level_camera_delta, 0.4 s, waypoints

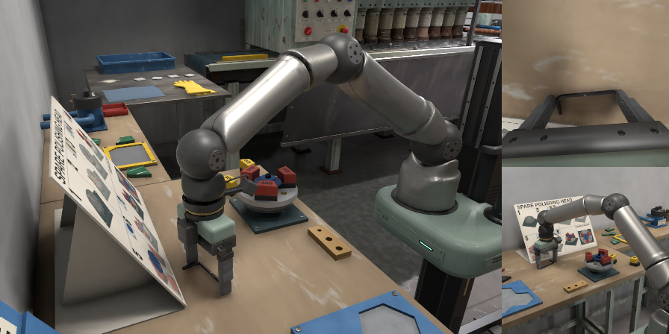R -74 458 565, 0 100 -1, 62 -1 -78, 96. Base. Camera 471, 0 41 91, 100 -1 0

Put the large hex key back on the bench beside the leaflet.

R500494500500500500514 B500500500
